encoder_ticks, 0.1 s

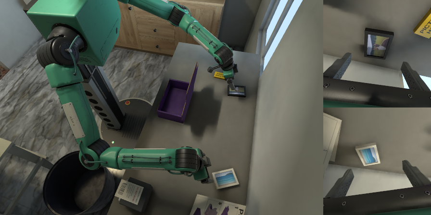R joints 25 41 -12 86 51 -79 -16, 668 -447 977, 40 17 -90, -39 92 0, 101. L joints 57 15 -68 65 37 -69 50, 771 95 923, 43 2 -90, -3 100 1, 103. Torso joints 797. Base. Camera 595 -663 1812, -19 49 -85, 97 22 -9
2337,2514,1910,3026,2626,1149,1862,101,2693,2222,1274,2782,2464,1263,2617,103,797,0,0,2048

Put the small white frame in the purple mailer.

2350,2510,1905,3005,2626,1152,1851,101,2693,2221,1274,2781,2464,1263,2616,103,797,0,0,2048
